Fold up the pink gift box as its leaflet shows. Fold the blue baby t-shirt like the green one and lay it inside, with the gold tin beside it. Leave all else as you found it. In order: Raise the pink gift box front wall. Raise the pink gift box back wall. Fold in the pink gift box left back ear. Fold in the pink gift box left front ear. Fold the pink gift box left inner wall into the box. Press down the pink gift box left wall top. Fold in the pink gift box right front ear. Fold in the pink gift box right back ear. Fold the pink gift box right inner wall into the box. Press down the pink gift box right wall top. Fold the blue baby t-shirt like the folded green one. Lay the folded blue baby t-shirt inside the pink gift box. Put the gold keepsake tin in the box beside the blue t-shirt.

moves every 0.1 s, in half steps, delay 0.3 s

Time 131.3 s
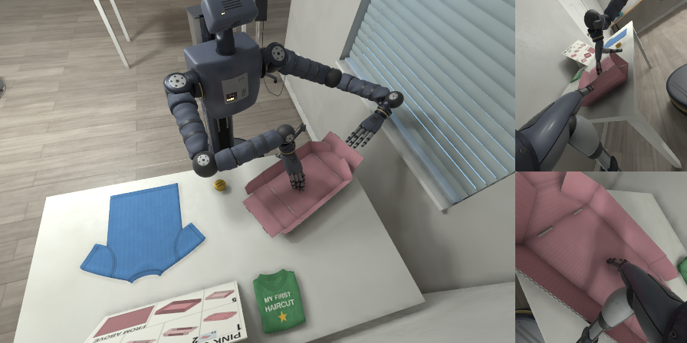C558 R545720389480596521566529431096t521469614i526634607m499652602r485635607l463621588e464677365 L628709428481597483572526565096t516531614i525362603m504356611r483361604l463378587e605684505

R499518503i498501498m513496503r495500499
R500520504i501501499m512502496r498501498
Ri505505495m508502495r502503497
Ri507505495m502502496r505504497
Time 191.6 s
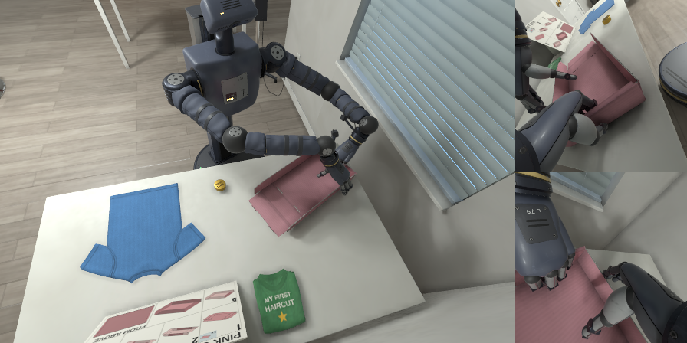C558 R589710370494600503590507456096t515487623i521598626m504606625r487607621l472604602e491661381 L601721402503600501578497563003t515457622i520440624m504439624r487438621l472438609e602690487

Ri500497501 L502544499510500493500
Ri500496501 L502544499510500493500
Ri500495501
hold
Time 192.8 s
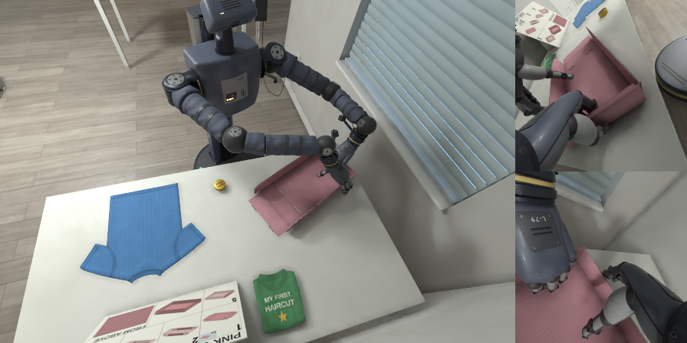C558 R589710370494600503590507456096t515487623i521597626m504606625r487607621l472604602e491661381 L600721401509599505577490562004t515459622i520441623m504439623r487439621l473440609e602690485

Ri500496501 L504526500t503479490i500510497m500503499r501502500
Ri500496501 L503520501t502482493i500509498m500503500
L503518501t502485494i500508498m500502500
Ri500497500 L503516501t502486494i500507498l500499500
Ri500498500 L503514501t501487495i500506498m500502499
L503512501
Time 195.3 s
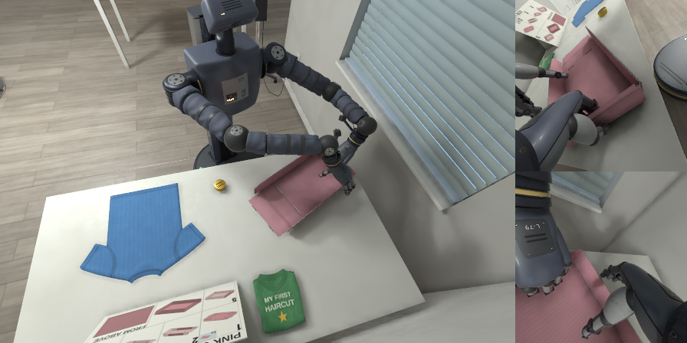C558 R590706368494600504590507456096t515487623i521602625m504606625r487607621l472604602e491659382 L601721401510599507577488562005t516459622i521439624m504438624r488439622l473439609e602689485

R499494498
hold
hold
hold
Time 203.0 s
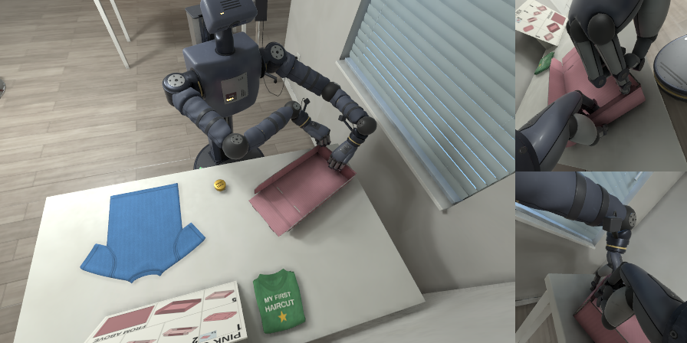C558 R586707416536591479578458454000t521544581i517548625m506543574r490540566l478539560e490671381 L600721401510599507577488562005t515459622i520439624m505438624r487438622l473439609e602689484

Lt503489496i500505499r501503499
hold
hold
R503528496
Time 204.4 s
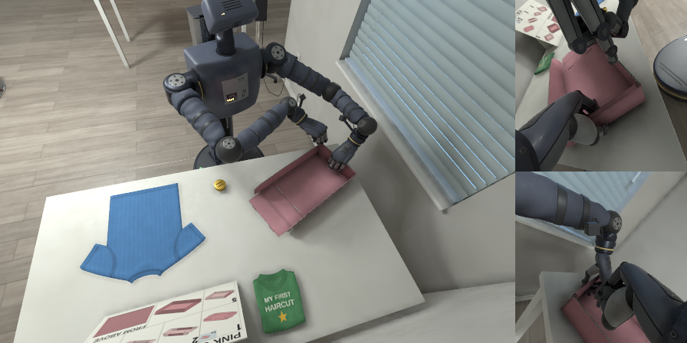C558 R579699413534592481581461456000t521543580i518545623m506543574r490540566l478539560e484669376 L601721401509599507577488562005t516459623i521439625m505438624r488439622l473439609e602689484

R406504440502484504500
R407504437502484504500e365492461
R406504436502482504500e355486473
R411504438500482504500e359484486
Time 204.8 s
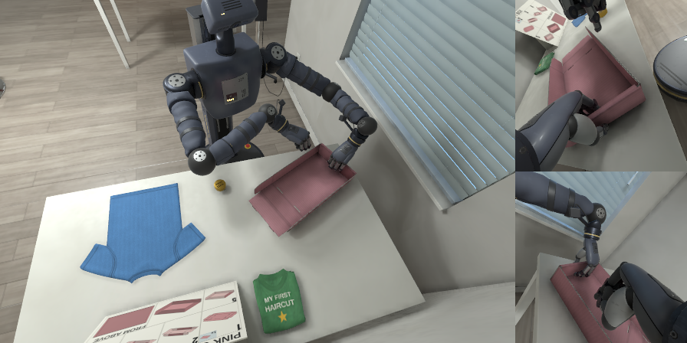C558 R559696402535593485586462464000t521543580i518545623m506543574r490540566l478539560e462669363 L601721401509599507577488562005t516459623i521439625m505438624r488439622l473439609e602689484

R417504440501484502500e363484500
R425506444501484502500e376482509
R432508448501484502500e389478517
R440512453501486502500
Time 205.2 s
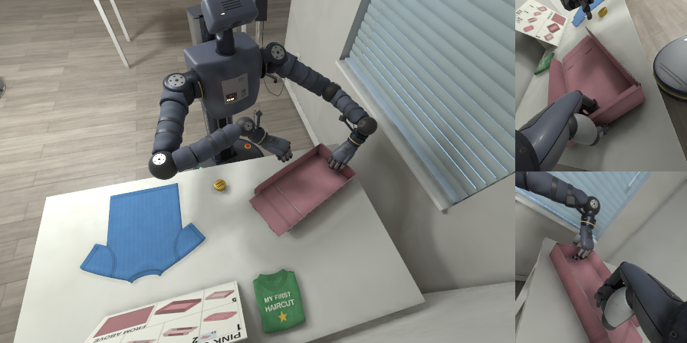C558 R536697388534594491591465477000t521543580i518545623m506543574r490540566l478539560e432667357 L601721401509599507577488562005t516459623i521439625m505438624r488439622l473439609e602689484

R445518457501486502500
R451526461501486502500
R457528465500488500500 Lt503488495i500506498m499503499r500502499
R468526473500490500500
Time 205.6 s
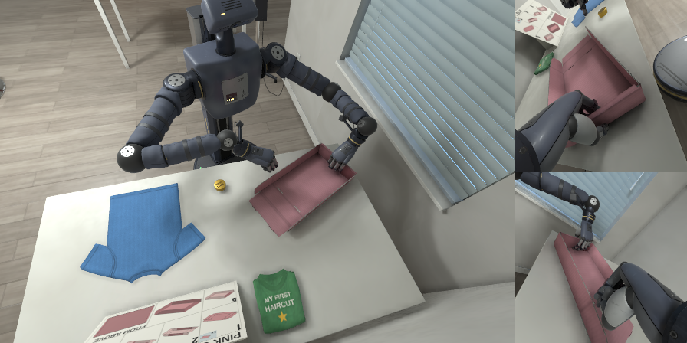C558 R522699378534594495593465487000t521543580i518545623m506543574r490540566l478539560e407663360 L601721401509599507577488562005t516459623i521439624m505438624r488439622l473439609e602689484

R478522482501492502500
R489512490
hold
hold
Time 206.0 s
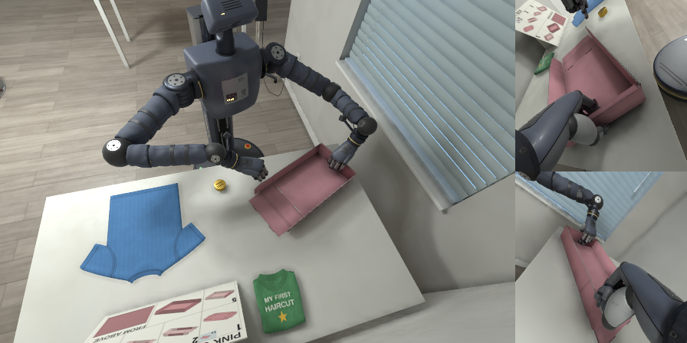C558 R514704372535594498594465494000t521543581i518545623m506543574r490540566l478539560e395662365 L601721401509599507577488562005t516459622i521439624m504438624r488439621l473439609e602689484

hold
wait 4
R502510499500502500500
R504522498499504503500
R505530496500508504500
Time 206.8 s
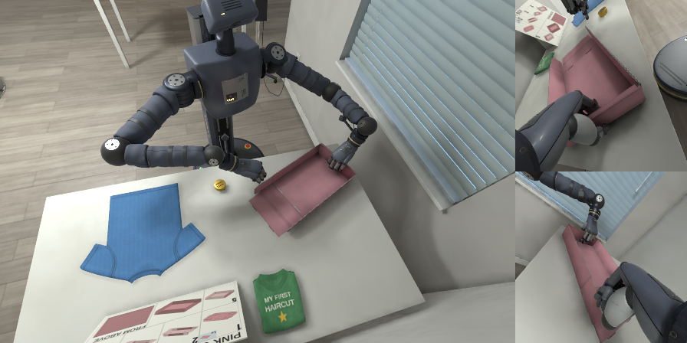C558 R512705371534594498594466496000t521543581i518545623m506543574r490540566l478539560e394662366 L601721401509599507577488562005t516459622i521439624m504438624r488439621l473439609e602689484

R507530488501510506500
R518524476
R527512468
R532506465500502500500
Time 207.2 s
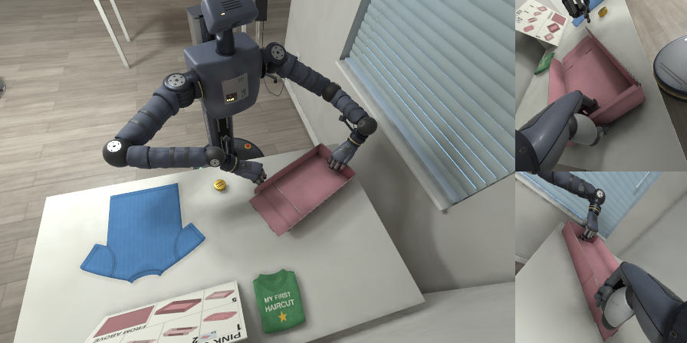C558 R512709370533595497594467493000t521543581i518545623m506543574r490540566l478539560e395664366 L601721401509599507577488562005t516459622i521439624m504438624r488439621l473439609e602689484

R536502468e535494486
R541500474
R545498479i499503501
R546500490i499504501
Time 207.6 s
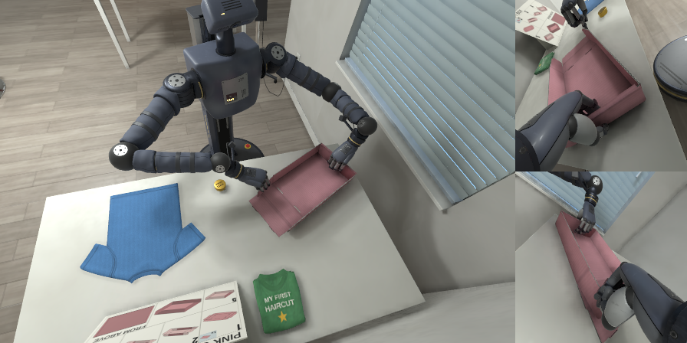C558 R516712365531595497595469490000t521543581i518544623m506543574r490540566l478539560e400665363 L601721401509599507577488562005t516459622i521439624m504439624r488439621l473439609e602689484

R547500500
R547502507i499505502 Lt502488496i499507498m501502500r500501500
R547502511
R543500517i499506502
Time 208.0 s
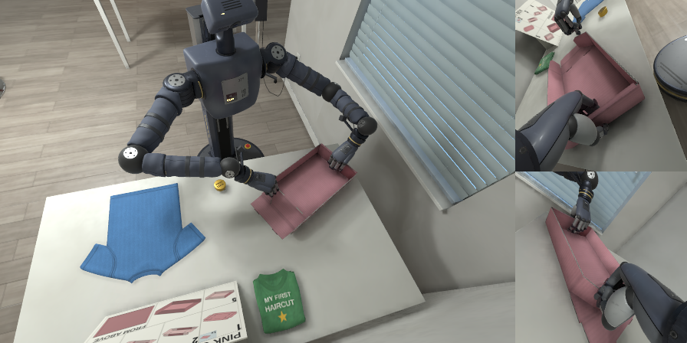C558 R526712360531595497595469490000t521543581i518544623m506543574r490540566l478539560e409664360 L601721401509599507577488562005t516459622i521439624m504439624r488439621l473439609e602689484

R540500525i499506502
R534500530
R528500537
R520502544
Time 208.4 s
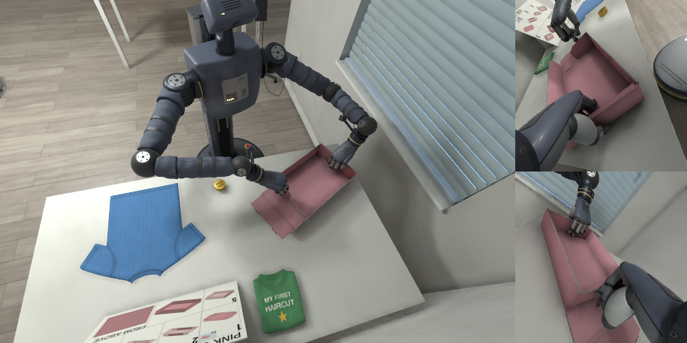C558 R535712362531595497595469490000t521544581i517547624m506543574r490540566l478539560e419666358 L601721401509599507577488562005t516459623i521439624m504439624r488439621l473439609e602689484

R514502544e520510500
R508500540i500499500e515504500
R503500534
R501500502
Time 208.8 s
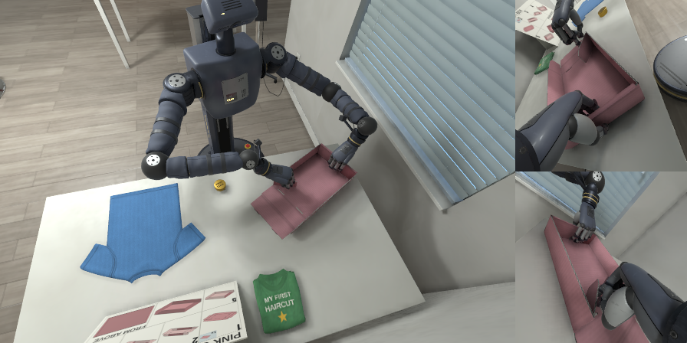C558 R542712370531595496595469490000t521544581i517552626m506543574r490540566l478539560e425670358 L601721401509599507577488562005t516459623i521439624m504439624r488439621l473439609e602689484

R499502470i500499500
R494502454
R489502457i500498499
R484500461i500498499
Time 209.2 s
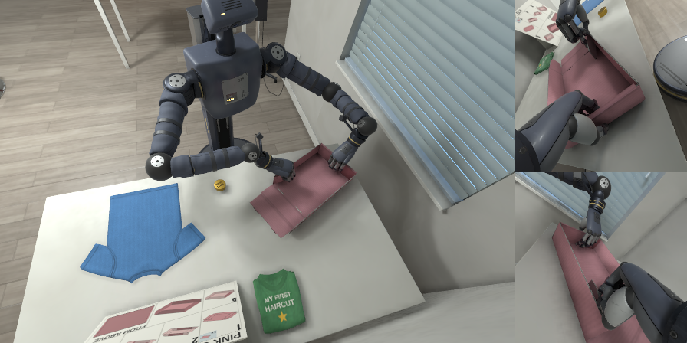C558 R543712376531595496594469490000t521544580i517551625m506543574r490540566l478539560e428670358 L601721401509599507577488562005t516459623i521439624m504439624r488439621l473439609e602689484

R479500464
R474500468
R469500470i500502501
R465500477i500502501
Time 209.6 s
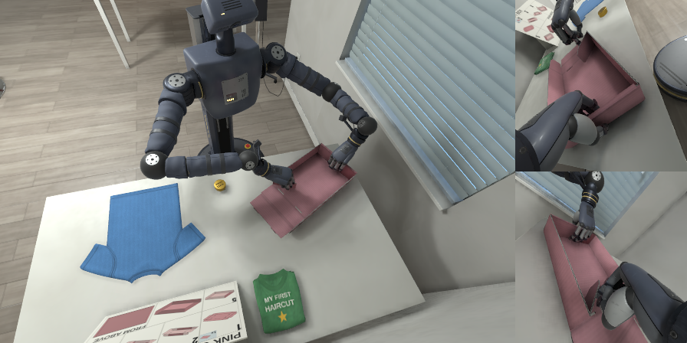C558 R541712368531595496594469490000t521544580i517548624m506543574r490540566l478539560e424668358 L601721401509599507577488562005t516459623i521439624m504439624r488439621l473439609e602689484

R464502484
R472502491
R480500496
R490500498
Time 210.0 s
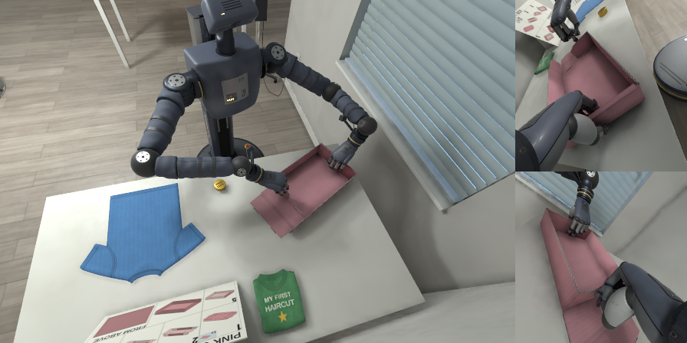C558 R534712361531595496594469489000t521544581i518547624m506543574r490540566l478539560e416666358 L601721401509599507577488562005t516459623i521439624m504439624r488439621l473439609e602689484

hold
hold
hold
R522502496
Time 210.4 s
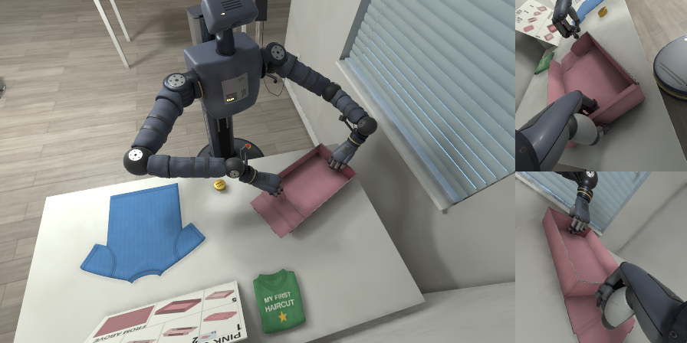C558 R529712360531595496594469489000t521544581i518548625m506543574r490540566l478539560e411665359 L601721401509599507577488562005t516459623i521439624m504439624r488439621l473439609e602689484

R544500495e544496490
R553500509
R549500524
R539502537
R533500542
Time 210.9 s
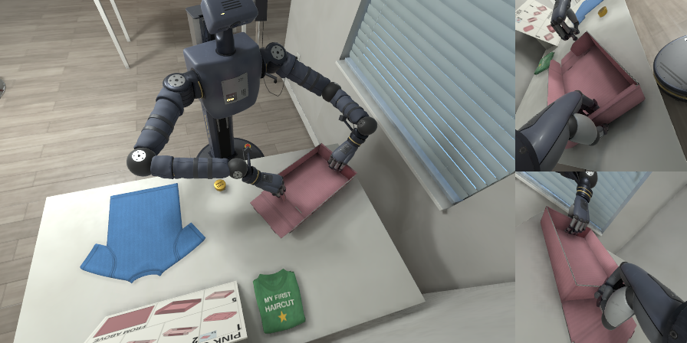C558 R533712359531595496594469490000t521544581i518548625m506543574r490540566l478539560e416665358 L601721401510599507577488562005t516459623i521440624m504439624r488439621l473439609e602689484

R522500547
R514500549
R505502544i499500500
R499500540
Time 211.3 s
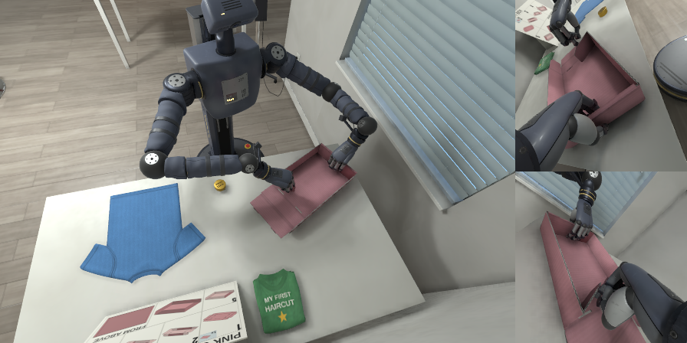C558 R542712366531595496595469489000t521544581i518548625m506543574r490540566l478539560e425668357 L601721401509599507577488562005t516459623i521439624m504439624r488439621l473439609e602689484

R496500533
R494502525
R496502515
R497502508i500501500
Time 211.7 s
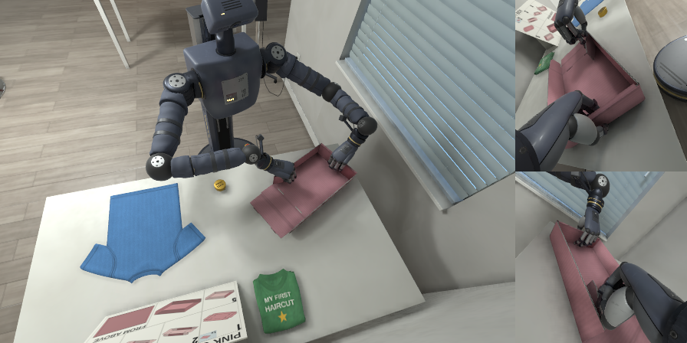C558 R543712376531595496594469489000t521544581i517548624m506543574r490540566l478539560e428671358 L601721401509599507577488562005t516459623i521439624m504439624r488439621l473439609e602689484

R502502495e499492498
R506502484
R508502470i499502501
R507500459
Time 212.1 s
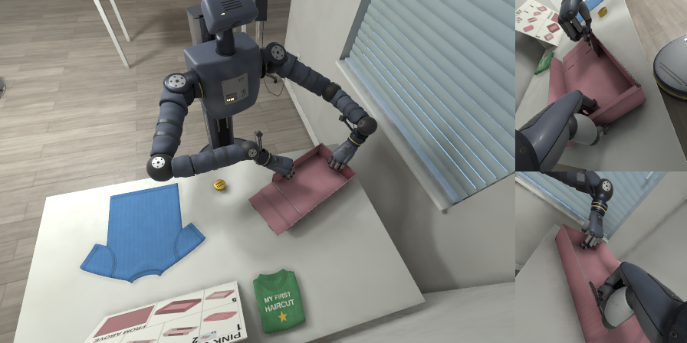C558 R542712380531595496594469490000t521544580i517548624m506543574r490540566l478539560e428672358 L601721401509599507577488562005t516459623i521440624m504439624r488439622l473439609e602689484

R501500451
R493500448
R482500447i500499500
R473500451
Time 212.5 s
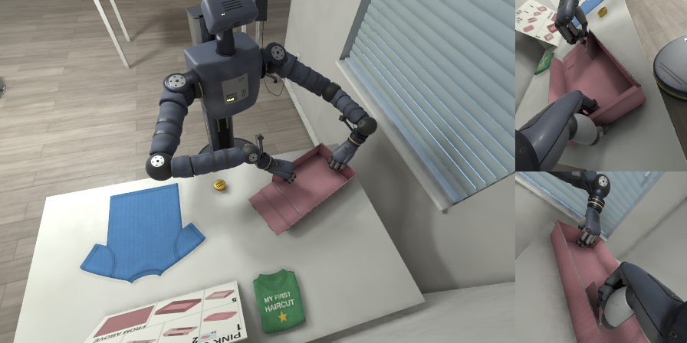C558 R543712374531595496594469490000t521544580i517548625m506543574r490540566l478539560e428670357 L601721401509599507577488562005t516459623i521440624m504439624r488438622l473439609e602689484

R467500458i500499500
R463502469
R464502479e467484504
R469500486
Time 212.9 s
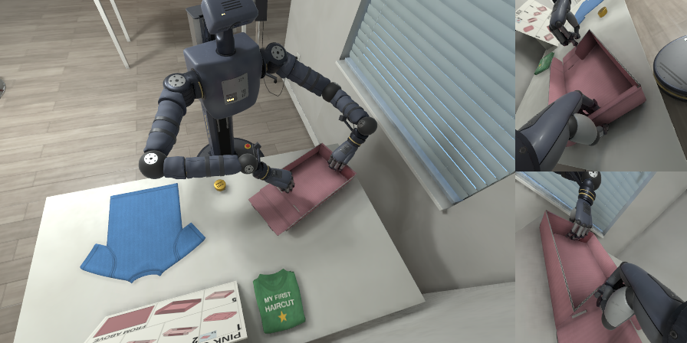C558 R540712364531595496594469489000t521544581i517548625m506543574r490540566l478539560e423667358 L601721401509599507577488562005t516459623i521440624m504439624r488438622l473439609e602689484

R481500493
hold
hold
hold
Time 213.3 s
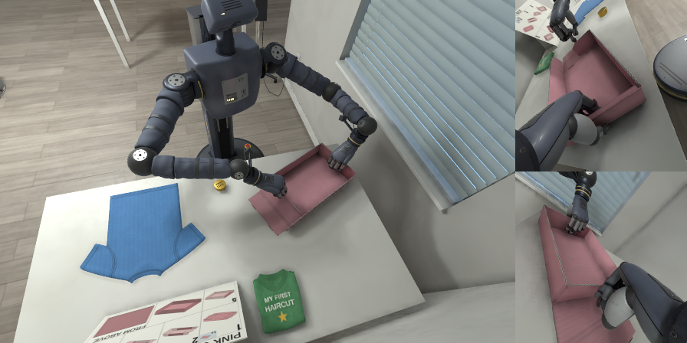C558 R532712358531595496594469489000t521544581i517548624m506543574r490540566l478539560e415664359 L601721401509599507577488562005t516459623i521440624m504439624r488438622l473439609e602689484

R503494492500502500500 Lt504480491i500510497m500505498
R506486484501506502500 Lt505474487i499514495m500507497r501503499
R512476468501510502500 Lt505473486
R516474453500512504500 Lt505473486i499515494m500508496
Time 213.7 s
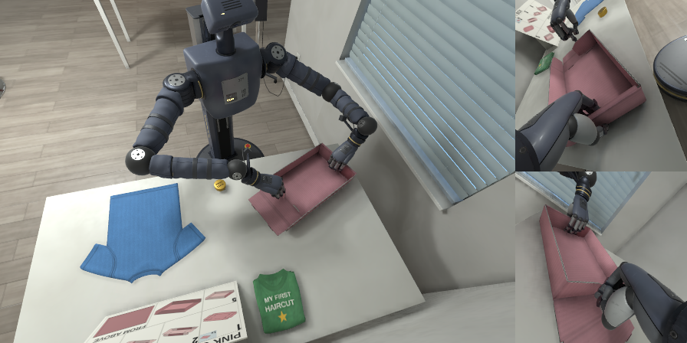C558 R531712358531595496594469490000t521544581i517548624m506543574r490540566l478539560e414664359 L601721401509599507577488562005t516459623i521440624m504439624r488438622l473439609e602689484

R524476434
R532480421
R538484412
R544488409
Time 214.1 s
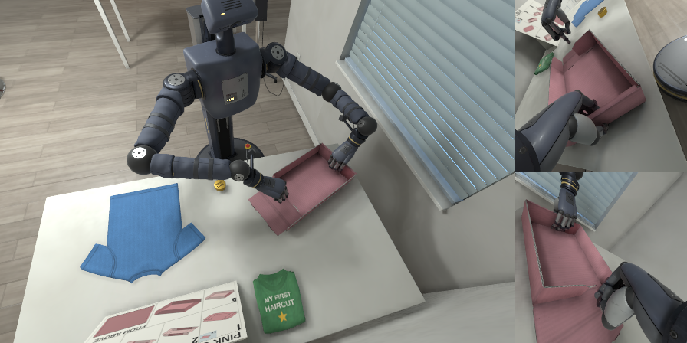C558 R533708352529595495594470483000t521544581i517548624m506543574r490540566l478539560e416662358 L601721401509599507577488562004t515459622i520440624m504439624r488438622l473439609e602689484

R542496419
R536502430
R529510444
R523518459e535512504
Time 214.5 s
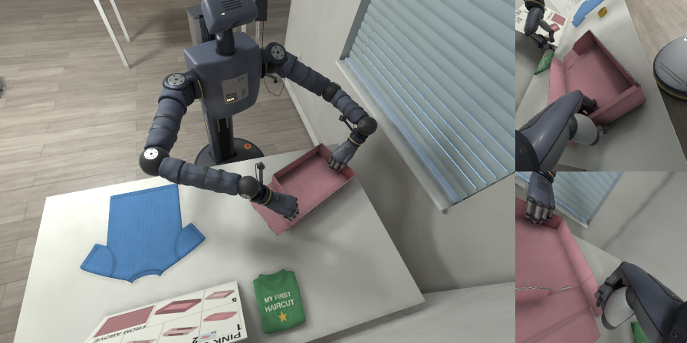C558 R541704331528596495594471483000t521544581i517548624m506543574r490540566l478539560e426661357 L601721401509599507577488562004t516459622i520440624m504439624r488439622l473439609e602689484

R513526476e521512503
R504530489e507512501
R501528497
R498522501
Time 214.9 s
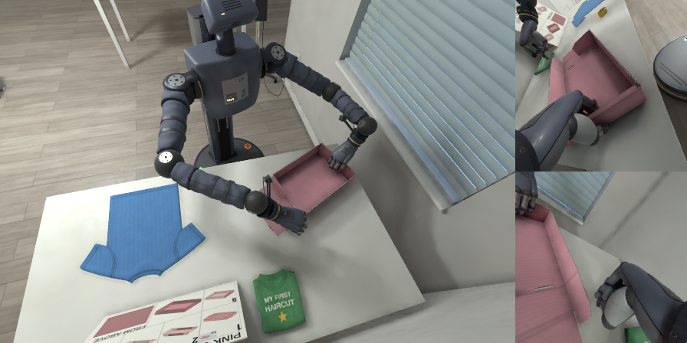C558 R547707321528596495594471483000t521544581i517548624m506543574r490540566l478539560e437665357 L601721401509599507578488562004t516459622i520440624m504439624r488439622l473439609e602689484

R495514509
R487510519
R479506532
R476502538
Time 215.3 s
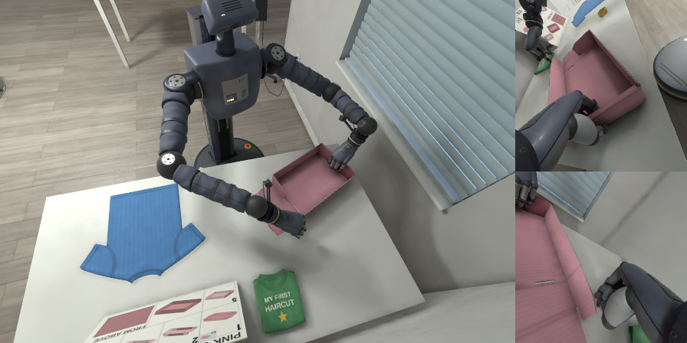C558 R547712321529596494594471483000t521544581i517548624m506543574r490540566l478539560e438667357 L601721401509599507577488562004t516459622i520440624m504439624r488439621l473439609e602690484

R478500548
R485500558
R495500564
R506502565
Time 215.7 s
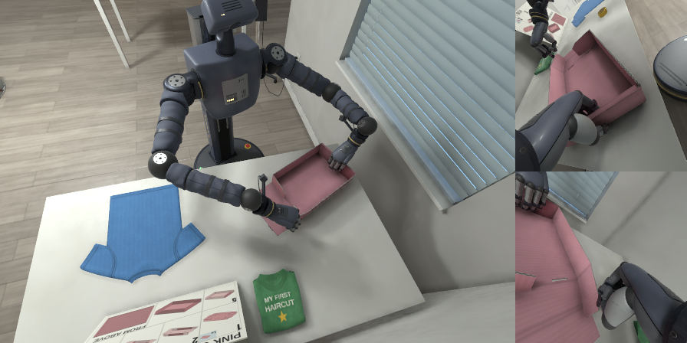C558 R543713326529596494594471483000t521544581i517548625m506543574r490540566l478539560e431666357 L601721401509599507577488562004t516459622i520440624m504439624r488439622l473439609e602690484

R521502563i500498500e511490499
R534502559e526492499
R546500551
R554502541
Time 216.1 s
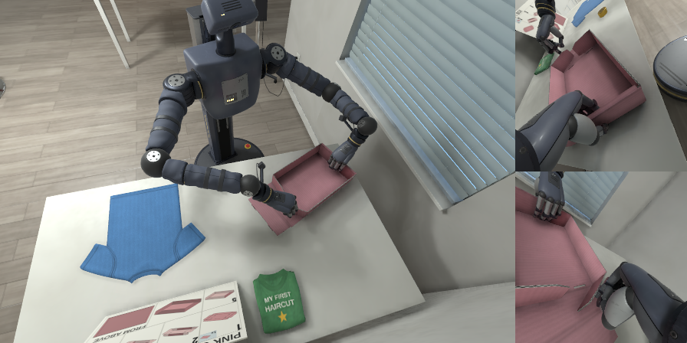C558 R542713341529596494594471483000t521544581i517549625m506543574r490540566l478539560e427664357 L601721401509599507577488562004t516459622i520440624m504439624r488439622l473439609e602690484

R561502527
R562500515
R559500503i500502501
R553500495
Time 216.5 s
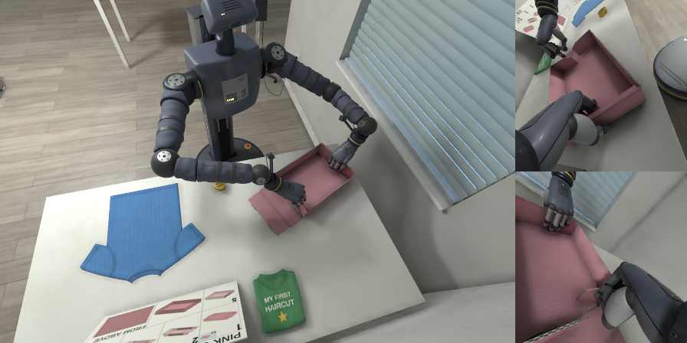C558 R552713351528596494594471483000t521544580i518546624m506543574r490540566l478539560e435663357 L601721401509599507577488562004t516459622i520440624m504439624r488439622l473439609e602689484

R545500488i500503501
R537500485i499503501
R528500485
R520500486e522496505
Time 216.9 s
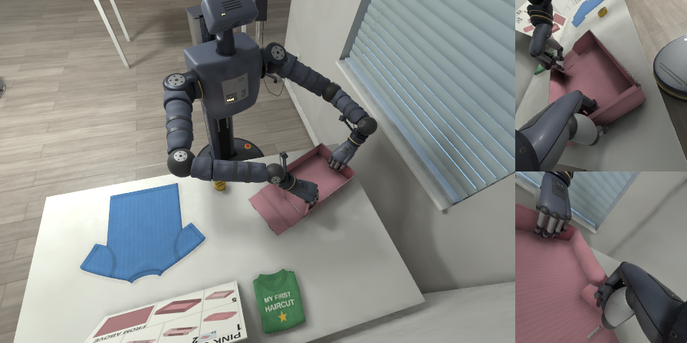C558 R563713352528596495594471483000t521544581i518546624m506543574r490540566l478539560e447665358 L601721401509599507577488562004t516459622i520440624m504439624r488439622l473439609e602689484

R513500490e512492503
R507502492
Lm500507497r499503499
hold
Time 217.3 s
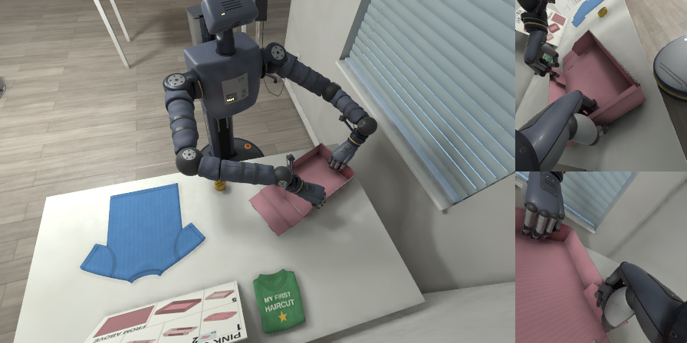C558 R569713349528596495594471483000t521544581i517549625m506543574r490540566l478539560e453664360 L601721401509599507577488562004t516459622i520440624m504439624r488439621l473439609e602689484

R502500499i500501500
hold
R500500500
R492502506i499503501
R482502513i499504501
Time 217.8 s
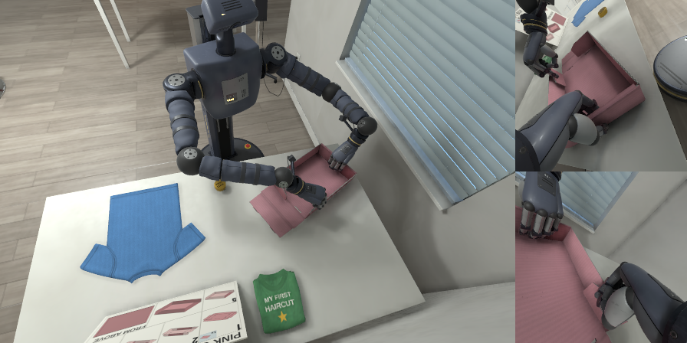C558 R570713348529596494594471483000t521544581i517548625m506543574r490540566l478539560e454664360 L601721401509599507577488562004t516459622i520440624m503439624r487439621l473439609e602689484

R470502516
R457500518
R446500512i500497499
R441502506
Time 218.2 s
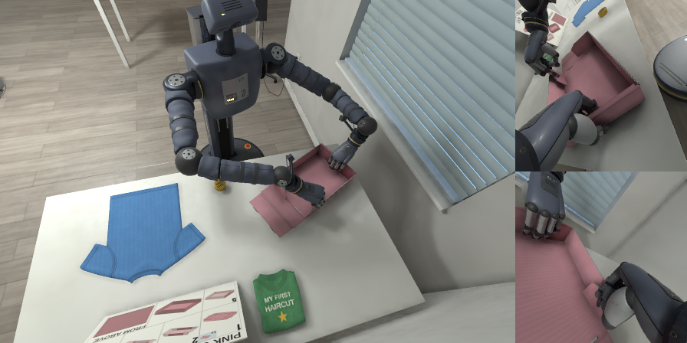C558 R569713349529596494594471483000t521544581i517550625m506543574r490540566l478539560e452664359 L601721401509599507577488562004t516459622i520440624m503439624r487439621l473439609e602689484

R441502492
R443500482i500499500
R448500474e450486497
R455502466
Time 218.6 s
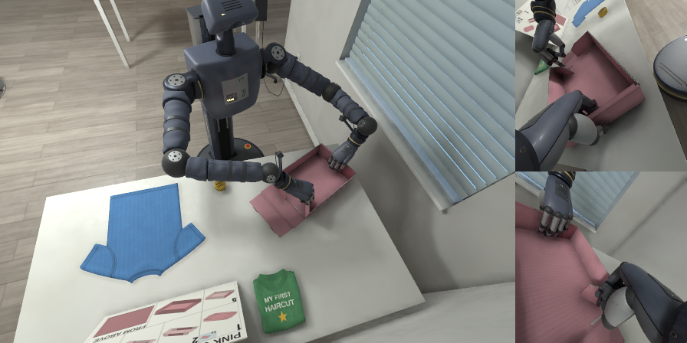C558 R559712352529596494594471483000t521544581i517550625m506543574r490540566l478539560e441664357 L601721401509599507577488562004t516459622i520440624m503439624r487439621l473439609e602689484

R467502462
R476502467
R489500481
hold
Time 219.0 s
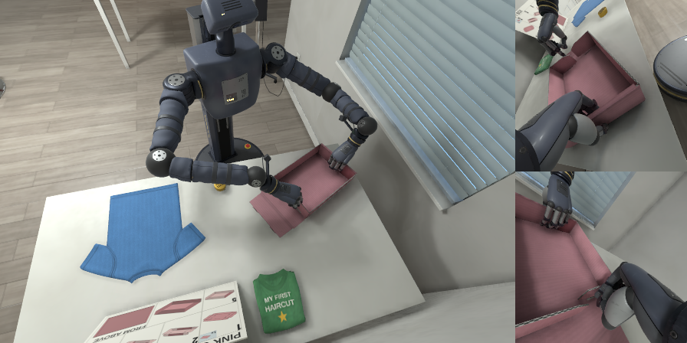C558 R546712347529596494594471483000t521544581i517548625m506543574r490540566l478539560e430662357 L601721401509599507577488562004t516459622i520440624m503439624r487439621l473439609e602689484

R502500499
hold
L502500499500500500500
hold
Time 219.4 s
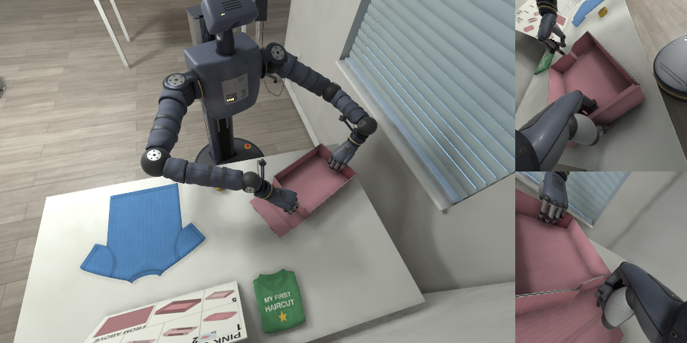C558 R542713343529596494594471483000t521544581i517548625m506543574r490540566l478539560e427662357 L601721401509599507577488562004t516459622i520440624m503439624r487439621l473439609e602689484

L500502500
hold
hold
hold
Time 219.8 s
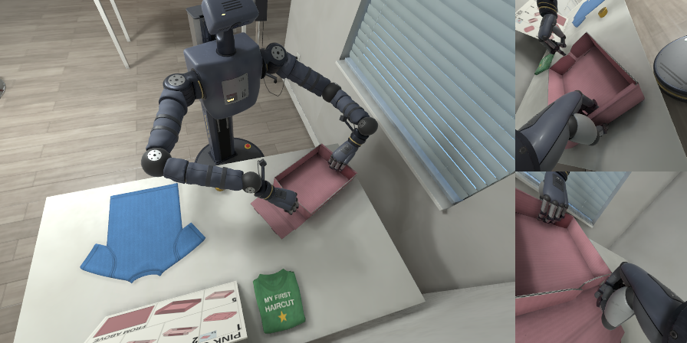C558 R543713343528596494594471483000t521544581i517548625m506543574r490540566l478539560e427662357 L601721401509599507578489562004t516458622i520440624m503439624r487439621l473439609e602689484

hold
L500500500
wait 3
Lt502482492i500511496m501504498r500502500
Lt500496499i500503500m500501500r500501500
Lt500501500i500499500m500499500r500499500l500499500
Lt500502500i500498500m500498500r500497500l500497500
Lt500503500i500496500m500496500r500496500l500496500
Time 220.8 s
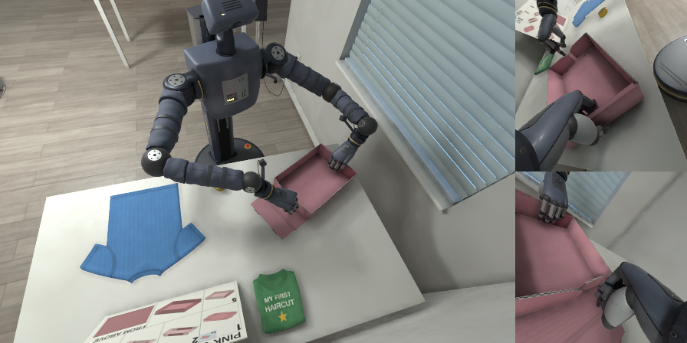C558 R543713343528596494594471483000t521544581i517548625m506543574r490540566l478539560e427662357 L601721401509599507577488562004t516458622i520439624m504439624r487439621l473439609e602689484

Lt500507500i500494500m500494500r500494500l500494500
Lt500519501i500483501m500486501r500487500l500487501
Lt500519501i501479500l500487500
Lt500515501i501478500r500491500l500490500
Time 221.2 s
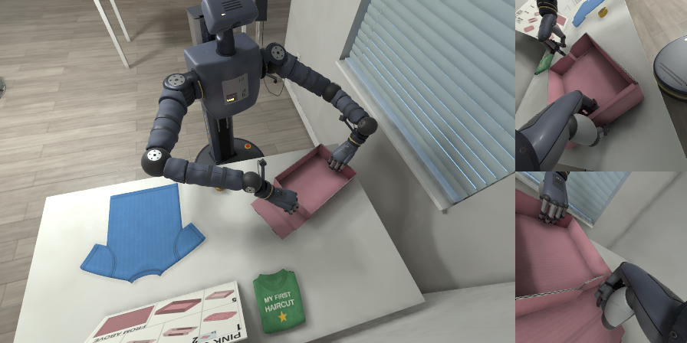C558 R543713343528596494594471483000t521544581i517548625m506543574r490540566l478539560e427662357 L601721401509599507577488562009t515461623i520438624m504437624r487437622l473436609e602689484

Li501482499l500495500
hold
Lt500502500i501491500l500499500
L500506500i501495501
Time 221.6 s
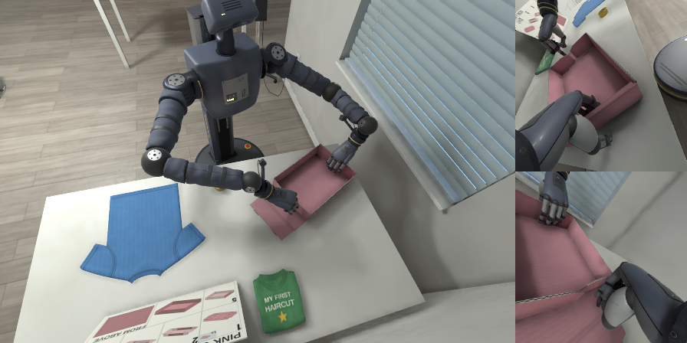C558 R543713343528596494594471483000t521544581i517548625m506543574r490540566l478539560e427662357 L601721401509599507577488562043t515480624i521421624m504424625r487424622l473422609e602689484

L500508500502500499500i501498501
L499512503i500500501
L499510503i500501501
Li500502501
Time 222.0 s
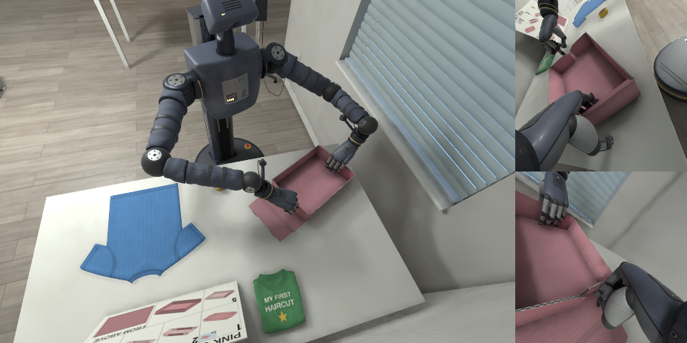C558 R542713343528596494594471483000t521544581i517548625m506543574r490540566l478539560e427662357 L601720401509599507577489562051t515484624i521412624m504423625r487423622l473420609e602689484

Li500503501
L501510502i501504501
Li501505500
Li501505500
L504508503i500506500
R497498499499498498500 L504498503502500499500i500507500
R495494498499496498500 L504486503500500500500
R489490496501492497500 L501466502497500504500i500504500
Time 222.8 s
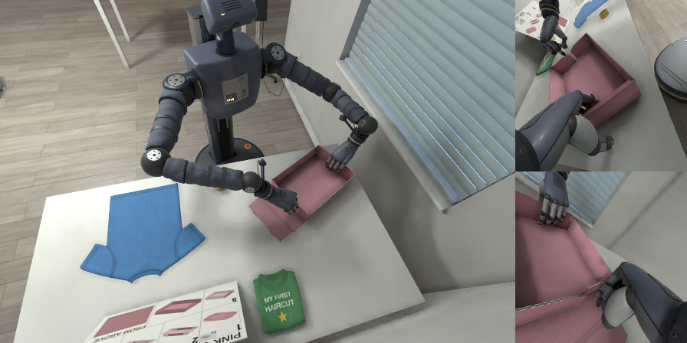C558 R542713343529596494594471483000t521544581i517548625m506543574r490540566l478539560e427662357 L600720401508599507577489562050t515484624i521415625m504423625r487423622l473420609e602689484

R485486496501490497500 L501448502494498507500
R482486495499490498500 L500436500493494508500
R483488497499490498500 L496432497494488507500
R483490497501490497500 L494440496496484506500
